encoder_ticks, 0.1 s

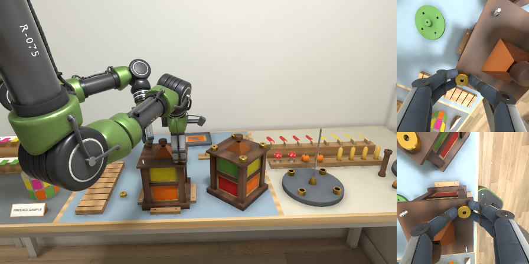R joints -14 1 97 18 -66 149, 501 -88 193, -4 -4 -100, -74 -67 6, 19, tips 0 -18 145, 12 18 146, -12 18 146. L joints -12 13 81 36 -105 79, 511 72 193, 2 5 -100, -50 -87 -5, 19, tips 0 18 145, 12 -17 146, -12 -18 146. Torso joints 844. Base. Camera -34 -633 624, 69 60 -42, 64 -77 -4
1887,2055,3156,2254,1302,3741,19,0,-18,145,12,18,146,-12,18,146,1912,2201,2974,2461,859,2943,19,0,18,145,12,-17,146,-12,-18,146,844,0,0,2048

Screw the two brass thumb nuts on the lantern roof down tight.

1926,2105,3102,2442,1097,3318,24,0,-21,145,12,21,146,-12,21,146,1912,2136,3063,2452,1089,3290,23,0,20,145,12,-19,146,-12,-20,146,844,0,0,2048
